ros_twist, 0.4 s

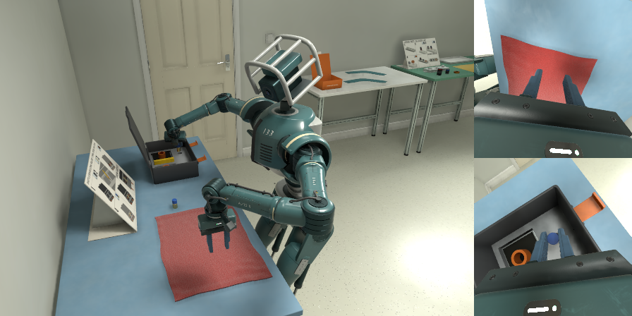R 356 -681 88, -19 -59 -78, -95 32 -1, 21. L 391 308 168, 0 0 -100, 100 -1 0, 42. Base. Camera 596 1190 945, -26 -85 -46, -95 31 -3

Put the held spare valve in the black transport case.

right_twist: {linear: {x: -0.001, y: 0.001, z: -0.010}, angular: {x: 0.00, y: 0.00, z: 0.00}}
right_gripper: {position: 0.002}
left_twist: {linear: {x: 0.000, y: 0.000, z: 0.000}, angular: {x: 0.00, y: 0.00, z: 0.00}}
left_gripper: {position: 0.042}
cmd_vel: {linear: {x: 0.000, y: 0.000}, angular: {z: 0.000}}
